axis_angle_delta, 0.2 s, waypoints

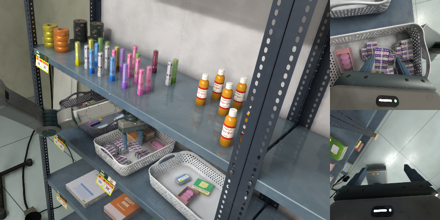R 725 -239 124, 0 0 -100, 0 -100 0, 110. L 618 461 81, 11 -21 -97, -89 -46 0, 60. Camera 621 -659 908, 9 86 -49, 99 -4 11

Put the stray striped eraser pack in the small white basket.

right position: -0.1 0.0 0.0; rotation: 0.69 -0.72 -0.05 0.1
left position: 0.8 0.6 -0.4; rotation: 0.14 0.06 0.99 9.6; gripper: 5.7
